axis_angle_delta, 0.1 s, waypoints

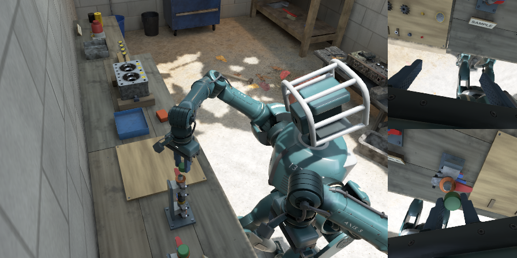R 471 -67 1062, 0 0 -100, 53 -85 0, 31. L 329 332 1155, 0 0 -100, 0 -100 0, 110. Base. Camera 642 637 1844, -22 -73 -65, -96 29 0

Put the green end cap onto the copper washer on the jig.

right position: 0.7 0.7 -0.1; rotation: 0.74 -0.55 -0.37 0.3; gripper: 0.0
left position: 0.0 0.0 0.0
base: 0.0 0.1 0.0
